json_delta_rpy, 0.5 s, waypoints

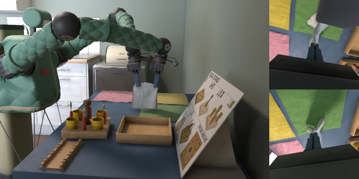R 861 -127 144, -14 -2 -99, 13 -99 0, 2. L 768 -139 145, 14 2 -99, 13 -99 0, 3. Base. Camera 1048 -1465 419, -21 95 -22, 97 22 2

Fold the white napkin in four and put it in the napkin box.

{"right": {"position": {"x": 0.3, "y": 0.3, "z": -0.2}, "rotation": {"roll": 0.0, "pitch": -0.1, "yaw": 0.0}, "grip": 0.00}, "left": {"position": {"x": 0.1, "y": 0.0, "z": -0.7}, "rotation": {"roll": 0.0, "pitch": 0.1, "yaw": 0.0}, "grip": 0.00}}
